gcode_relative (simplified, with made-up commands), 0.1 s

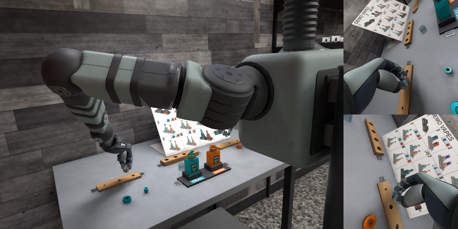R 542 -254 77, 1 0 -100, 86 51 1, 7, tips 13 29 104, 20 49 105, 6 48 105, -8 34 50. L 500 288 76, 0 -1 -100, -71 71 0, 7, tips 13 -29 104, 20 -49 105, 5 -48 104, -9 -34 49. Base. Camera -240 497 451, 85 -48 -24, -50 -86 -7

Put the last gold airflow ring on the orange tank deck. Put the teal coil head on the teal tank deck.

T1 G91 G1 X-10.8 Y23.9 Z6.0 A0.0 B0.0 C0.0 S0.0
T2 G91 G1 X-20.3 Y-9.0 Z8.6 A0.1 B-0.3 C-6.7 S0.0
